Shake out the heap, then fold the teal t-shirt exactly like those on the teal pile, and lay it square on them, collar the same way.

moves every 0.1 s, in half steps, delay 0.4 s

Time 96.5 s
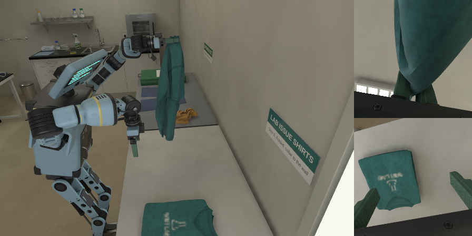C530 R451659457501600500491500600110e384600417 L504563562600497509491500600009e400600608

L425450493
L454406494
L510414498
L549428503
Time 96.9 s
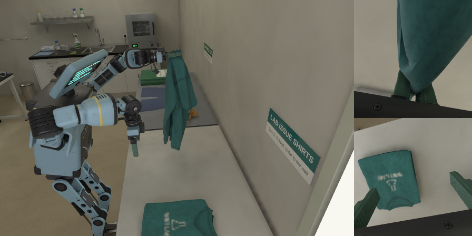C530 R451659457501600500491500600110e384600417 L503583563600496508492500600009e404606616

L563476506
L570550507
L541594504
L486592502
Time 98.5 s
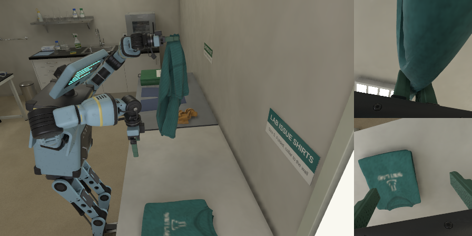C530 R452659457500600500491500600110e384600417 L503560562600497509491500600009e400599606

hold
hold
L498498501
L497498499
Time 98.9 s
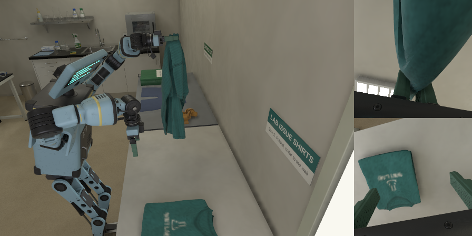C530 R451659457501600500491500600110e384600417 L502560562600496508492500600009e400599606

hold
hold
hold
hold
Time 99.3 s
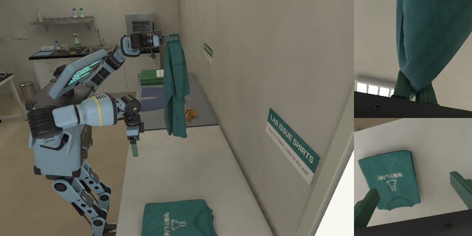C530 R451659457501600500491500600110e384600417 L502560562600496509491500600009e400599606

hold
hold
L517512504
L534526509501500497500
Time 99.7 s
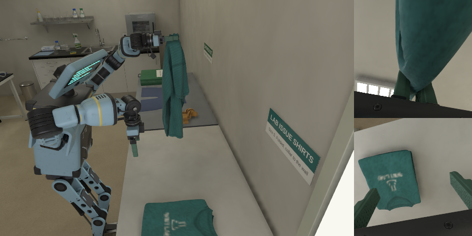C530 R451659457501600500491500600110e384600417 L502560562600496508492500600009e400599606

L556542513502500495500
L567554515499498494500
L570566511500498496500
L566568511500500496500
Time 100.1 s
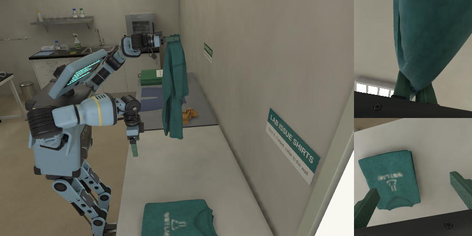C530 R451659457501600500491500600110e384600417 L504561563600496508492500600009e400599606

L559572510
L554578510
L546586506
L536590502501500502500
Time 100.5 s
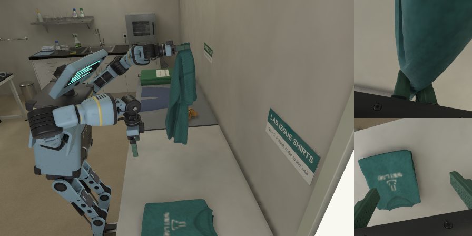C530 R451659457501600500491500600110e384600417 L519574566599492509491500600009e406607604

L529592501500500504500
L525594498499500509500
L523596497498500512500
L519598494499500513500
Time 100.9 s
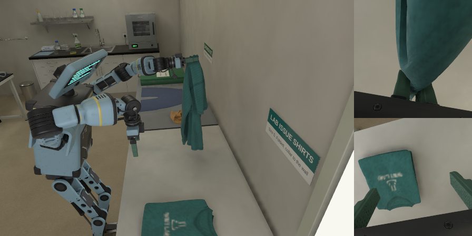C530 R451659457501600500491500600110e384600417 L530592567599492509491500600009e412617603

L515600494500500515500
L510600493498500516500
L504598494497498514500
L495598493499500513500
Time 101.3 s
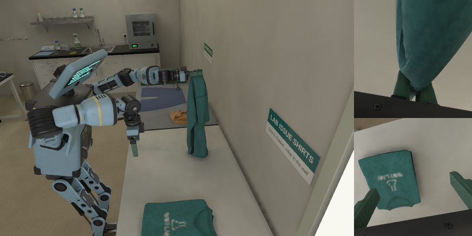C530 R451659457501600500491500600110e384600417 L535614567600499509491500600009e416626604

L482596493499500513500
L470594491499500513500
L460590489498500512500
L453584487498500512500
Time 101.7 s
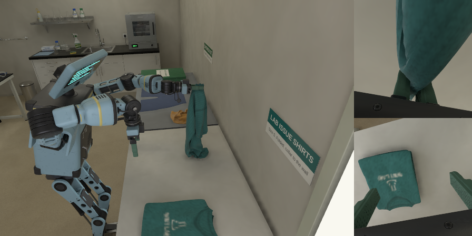C530 R451659457501600500491500600110e384600417 L537636565599510509491500600009e418634604

L446580486498500512500
L441578488500500511500
L436576488500498511500
L436572488500498511500
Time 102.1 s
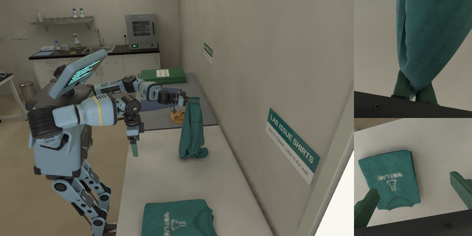C530 R451659457501600500491500600110e384600417 L529656563598519508492500600009e419640610

L434572489499500509500e497532523
L432572488498500510500
L433570490498500510500
L433568490499500509500
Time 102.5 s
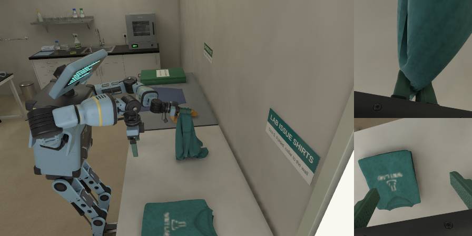C530 R451659457501600500491500600110e384600417 L516673560596527509491500600009e418645617

L431570490499498509500
L433570490499498509500e499522503
L433572491499500509500e501510497
L433572491499500509500e501504493
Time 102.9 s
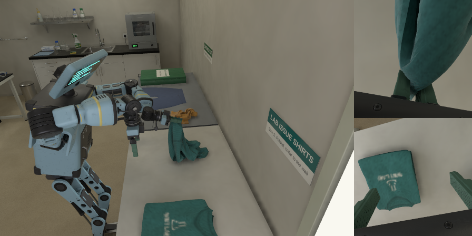C530 R451659457501600500491500600110e384600417 L500689558594534508492500600009e417651621

L431572492499500509500e503504486
L431570492499500509500e506502482
L430570495499500509500e508506477
L428568494499500509500e508508473
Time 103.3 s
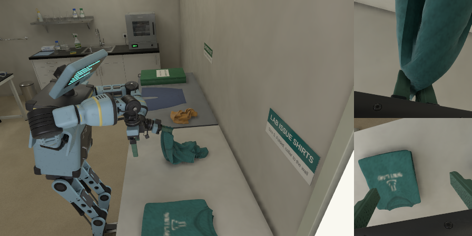C530 R451659457501600500491500600110e384600417 L485705556592540508491500600009e417656622

L427564492501500508500e506510467
L427566492501500508500e506516463
L425564493499498507500e507520460
L425562493499498507500e507526460
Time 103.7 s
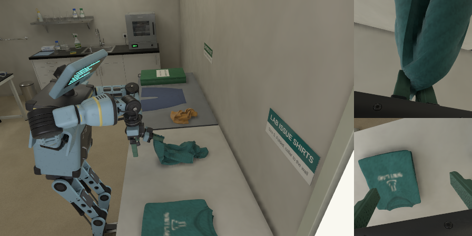C530 R451659457501600500491500600110e384600417 L469720555589545507492500600009e418657619

L432554494501500506500e503526462
L439548495501500506500e501526467
L453536496e499522472
L466526497e498518479
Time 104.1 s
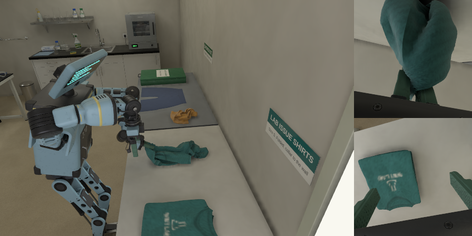C530 R451659457501600500491500600110e384600417 L453735553586550508491500600009e419661611

L482512499
L493506499501500502500
hold
hold
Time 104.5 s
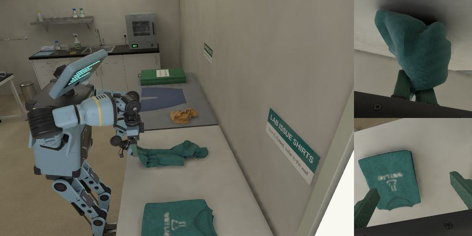C530 R451659457501600500491500600110e384600417 L441744552585552507491500600009e420666604

hold
hold
hold
L503500501
hold
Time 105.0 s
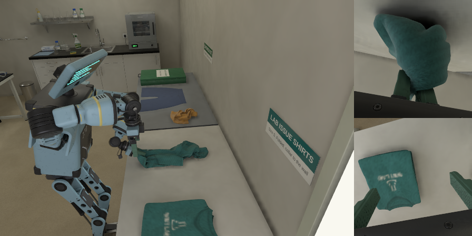C530 R451659457501600500491500600110e384600417 L439745552584553508491500600009e419667602

hold
hold
L500500500500500500522
hold
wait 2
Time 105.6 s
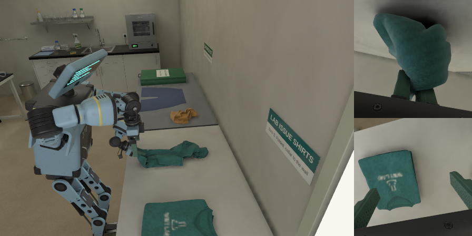C530 R451659457501600500491500600110e384600417 L440745552584553508491500600009e419667602

L500500500500500500530
hold
hold
hold
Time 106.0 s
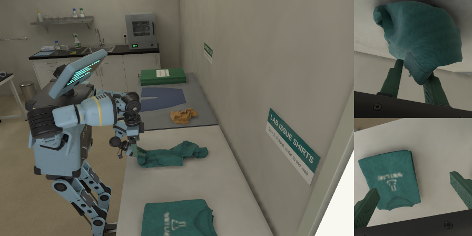C530 R451659457501600500491500600110e384600417 L440745552584553507491500600031e419667602

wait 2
L491490499499500507500
L480476500498500516500
L471464504498500525503
L466456508495500530504
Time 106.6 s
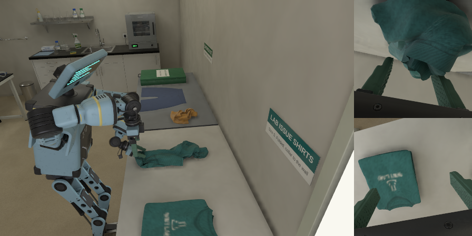C530 R451659457501600500491500600110e384600417 L440745552584553507491500600061e419667602

L469452513497500534500
L474450515497500534500
L482448519497500534500
L486448523498500536505
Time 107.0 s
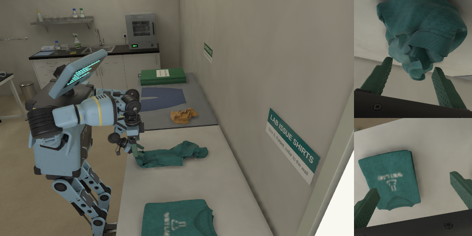C530 R451659457501600500491500600110e384600417 L436740552578562507491500600064e420662606

L490448528496500536500
L493448535495500535500
L495446544497500534500
L497444549497500534505
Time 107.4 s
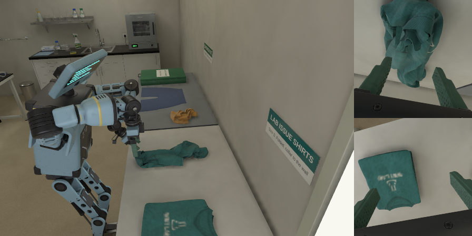C530 R451659457501600500491500600110e384600417 L430729556560580505491500600065e418649618

L500444556497500534500
L504446561497500534500
L506450560496500532500
L508456555498500527500
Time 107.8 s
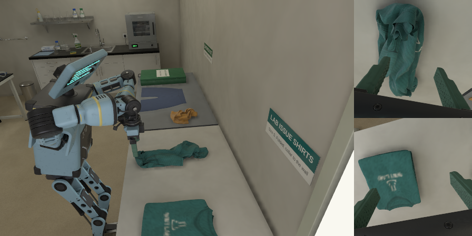C530 R451659457501600500491500600110e384600417 L428718564536593503491500600070e410637634

L508466544500500522500
L507476532500500515503
L505488517499500509500
L502496506
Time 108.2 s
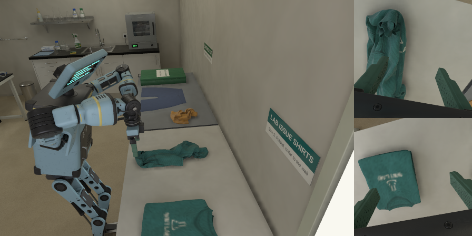C530 R451659457501600500491500600110e384600417 L429706576512599500491501600075e399632648

hold
hold
hold
hold
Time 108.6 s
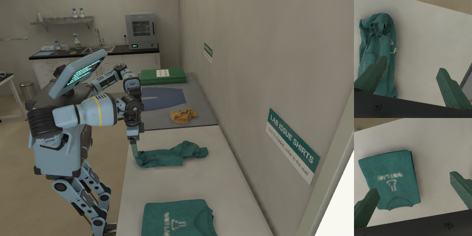C530 R451659457501600500491500600110e384600417 L430700584500600499491501600078e396632652

R499500498
R498500496500502500500
R497500493502504499500
R493502488502508499500
R490502482504512500500
R486504478506514499500e479508481
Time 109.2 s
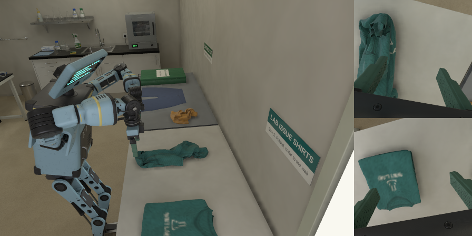C530 R451659457501600500491500600110e383600417 L430700584500600499491501600078e396632652

R483506475508516499500e473508477 Le499492498
R482506473511518500500e469512474
R479510472512522502500e468518470
R476516473513524501500e464524467
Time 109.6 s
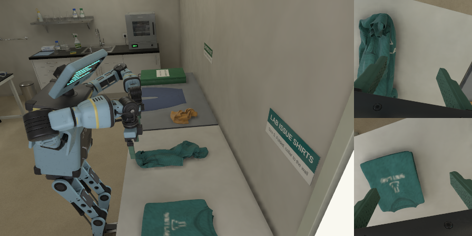C530 R449659453501600503498497600110e381601415 L430700584500600499491501600078e396632652

R475516476516524502500e461528464
R472520479519524503500e463534464
R471526484519526505500e463540464
R469530489522526506500e463548464
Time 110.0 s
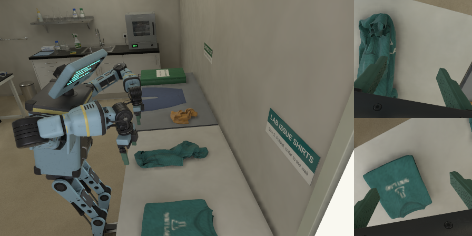C530 R445661447502599511514489598110e375604409 L430700584500600499491501600078e396631652

R472532495522524506500
R475534502525522507500
R477538508525520509500
R482540514524516510500e484572472
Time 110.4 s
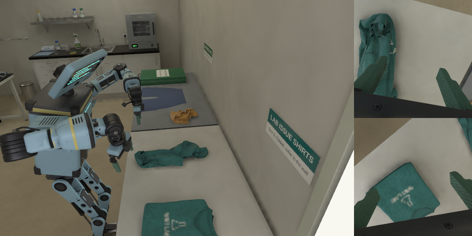C530 R439666443504597525533476591110e366611401 L430700584500600499491501600078e395631652

R486542519523512508500e490576476
R493544525521510508500e500582480
R498544531518506507500e514584487
R503546538518500507500e524584496
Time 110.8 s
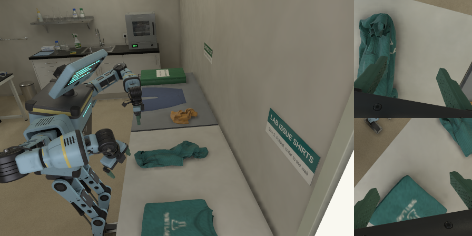C530 R433674443504591542549462578110e359625393 L430700584500600499491501600078e396631652

R507542547516496506500e535582500
R511542556511492506500e547580508
R513540566509488507500e556572515
R512530575506486504500e564562523
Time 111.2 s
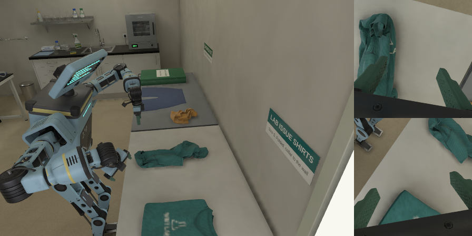C530 R432684449502583556556453568110e359643389 L430700584500600499491501600078e396631652

R510528580503484503500e569552529
R508524586499480503500e576540535
R507516588496478500500e581528542
R504512587492478497500e580518546
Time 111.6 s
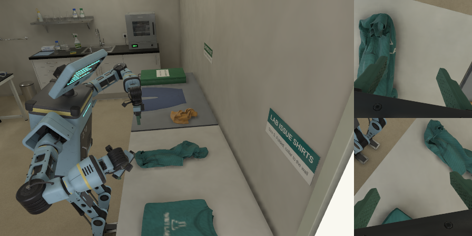C530 R434693462494577563555450567110e369660390 L430700584500600500491500600078e396631652

R501510584490478496500e578506550
R500508581489476494500e577496552
R498504577485476491500e574486556
R495504570481478491500e570478557
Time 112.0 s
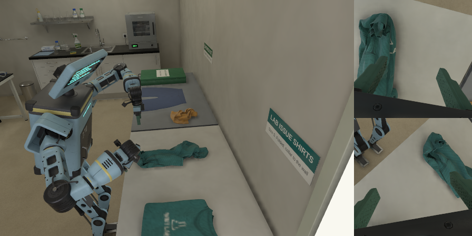C530 R436697481483578560544451575110e386670398 L430700584500600500491500600078e396631652

R494500563480480489500e563468556
R495504554479482487500e557464556
R496502547479482485500e549460555
R496500541479484485500e542458554
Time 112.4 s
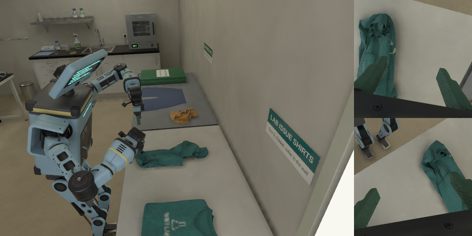C530 R436699499477585548527458587110e403669410 L430700584500600500491500600078e396631652

R497502534480486484500e535458551
R500502526480486484500e528458547
R502500521480488484500e525458544
R503500516483490486500e520460542
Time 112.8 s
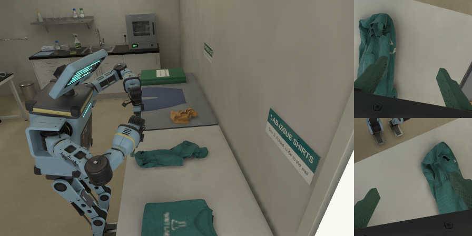C530 R435700511480593531511471595110e416662423 L430700584500600500491500600078e396631652

R503500512484492487500e516464537
R504498509486494487500e511466532
R503500507487496490500e510472528
R504498505490496491500e506476524
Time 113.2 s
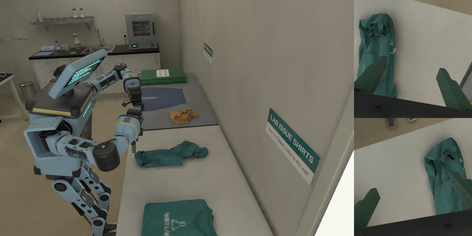C530 R435700516489598514499485599110e423652433 L430700584500600500491500600078e396631652

R505498502492496492500
R503498501496498495500
R501502502497498499500
hold
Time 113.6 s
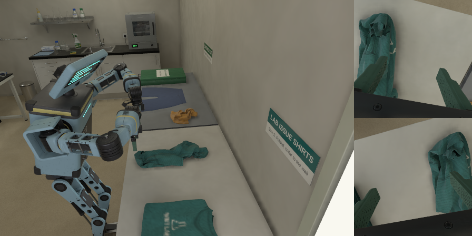C530 R435700519497600503493496600110e426645441 L430700584500600499491500600078e396631652

hold
R499500498 L502502499500500500496
R498502494 L512510486
R497504488500502500492 L524520470500500500492
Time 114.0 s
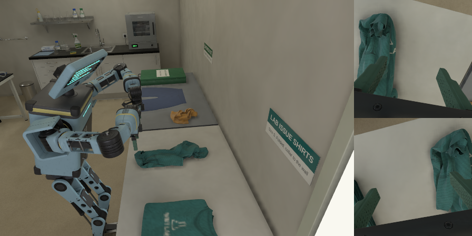C530 R436700519500600500491500600110e427643443 L430700584500600499491500600078e396631652

R495508478 L541534452
R493510473500500500487e489498474 L549546442502502499492
R492510471 L550554438
R492508471499500498494 L548560438499500498491
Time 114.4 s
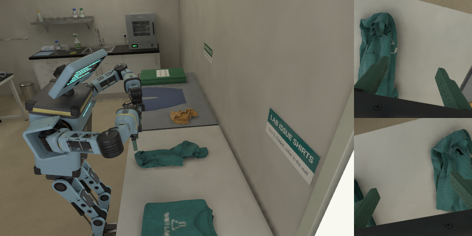C530 R436700518500600500491500600110e426643443 L432701582500600499491501600067e397631651

R489512470 L543568443
R489512470500500500493 L541572448499500498495
R491512469 L533576451e532542437
R489514470500500500496 L529580455500500500497
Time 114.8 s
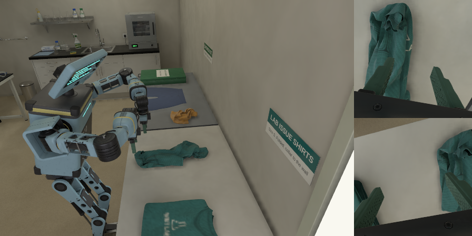C530 R434702512500600500492500600091e424643438 L442712569500600500492500600051e408636638

R489512474 L523574462
R491510480500500500497 L516566471
R494508485 L512554482
R495506489 L508542488
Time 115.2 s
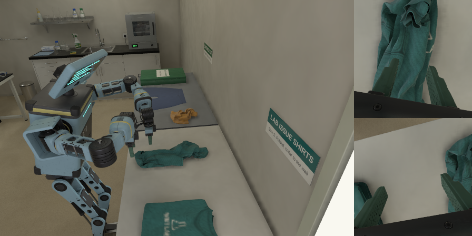C530 R432705506501600500492500600080e421645431 L450728557500600500492500600041e416646624

L504522494
R499502498
hold
hold
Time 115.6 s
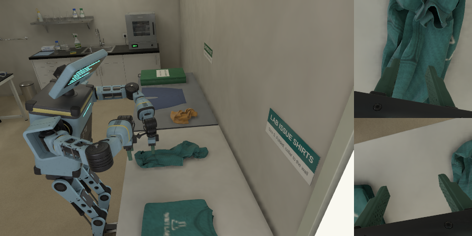C530 R430707501501600500492500600077e419646426 L454742552500600500492500600041e419655614

L500526500
L502552499
L502562499
L503554501
L501534502
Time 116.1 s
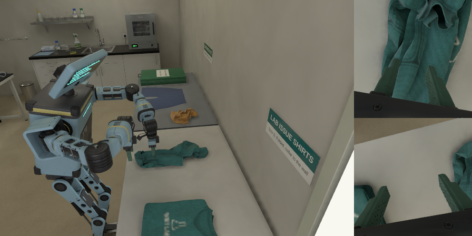C530 R430707501501600500492500600077e418647426 L454744551500600500492500600041e419657613

L500510500500500500497
hold
L500500500
hold
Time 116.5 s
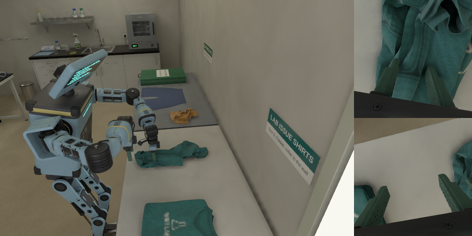C530 R430707501501600500492500600077e418647426 L454755551500600500492500600041e419665610

hold
L500500500499500498490
L500500500499500498490
hold
hold
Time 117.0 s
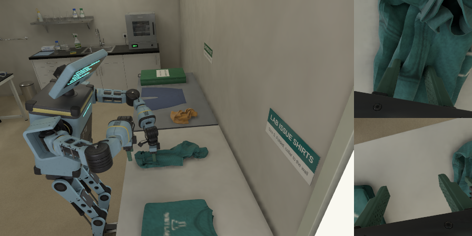C530 R430707501501600500492500600077e418647426 L454757551500600500492500600038e419666610

L500500500500500500490
L500500500500500500490
hold
hold
L500500500500500500491
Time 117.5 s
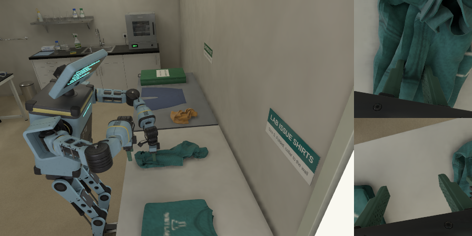C530 R430707501501600500492500600077e418647426 L454757551501600500492500600028e419666610

hold
hold
hold
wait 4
L500500500500500500495
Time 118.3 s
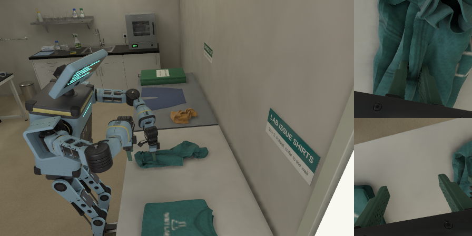C530 R430707501501600500492500600077e418647426 L454757551501600500492500600013e419666610

hold
hold
hold
hold
hold
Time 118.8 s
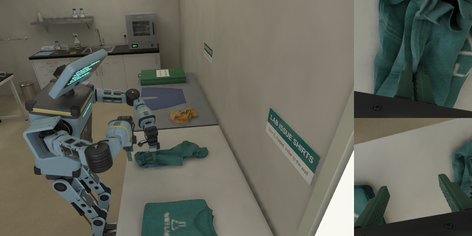C530 R430707501501600500492500600077e418647426 L454757551501600500492500600005e419666610

L500484500501496502500
L500466500501492502500
L498446505500490500500
L497434512500486500500
L495428519501480502500e497448528
L491432525501476502500
L486438534500472500500
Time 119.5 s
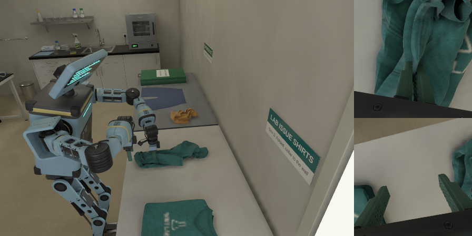C530 R430707501501600500492500600077e418647426 L454753551500600500489500599005e419664611

L484446544498468501500
L481452552499468503500
L479458557501470502500
L478464560500470500500
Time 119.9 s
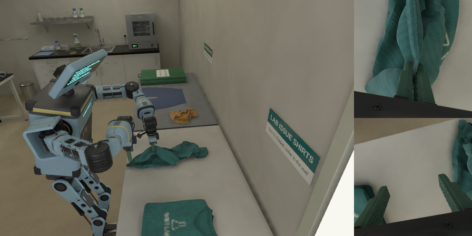C530 R430707501501600500492500600077e418647426 L453738555500600501475499597005e418653617

L475470563500470500500
L474474566500470500500e465474556
L474478567501470502500
L476484567501468502500
